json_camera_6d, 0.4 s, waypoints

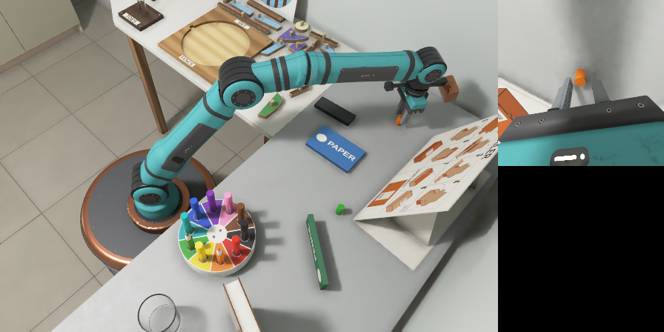R 524 -172 1281, 1 55 84, -12 -83 54, 34. Base. Camera 1027, -1 -54 -84
{"arm": {"position": [0.524, -0.172, 1.281], "rotation": [-0.992, 0.106, -0.061, -0.122, -0.830, 0.544], "gripper": 0.034}, "base": [0.000, 0.000, 0.000]}

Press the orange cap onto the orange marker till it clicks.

{"arm": {"position": [0.524, -0.162, 1.296], "rotation": [-0.992, 0.107, -0.060, -0.122, -0.830, 0.544], "gripper": 0.034}, "base": [0.000, 0.000, 0.000]}
